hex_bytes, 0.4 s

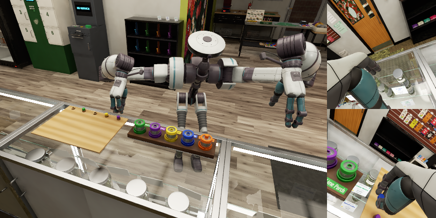R -222 576 888, -2 100 -3, -33 -3 -94, 8, tips 21 42 153, 34 70 154, 9 72 154. L 467 414 634, 0 100 0, -1 0 100, 119, tips 21 14 152, 30 -130 154, 6 -130 154. Base. Camera 678, 1 54 84, 100 -2 0

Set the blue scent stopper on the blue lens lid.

CB78A273E800800800FFF800800800800800800800800800800800800800800800000800800800800800800800800800800800800
